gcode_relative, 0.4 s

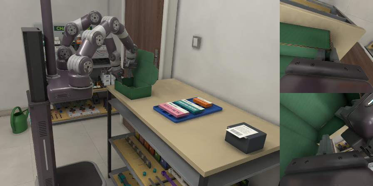R 482 100 91, 8 27 -96, -89 46 6, 0. L 407 98 30, 21 4 -98, -7 100 3, 13. Base. Camera -222 -1365 544, 45 83 -34, 88 -47 4

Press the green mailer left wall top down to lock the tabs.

T1 G91 G1 X0.1 Y-0.2 Z-8.2 A0.0 B0.1 C0.0 S0.4
T2 G91 G1 X-1.1 Y0.5 Z-6.0 A-0.1 B-0.3 C0.0 S8.4
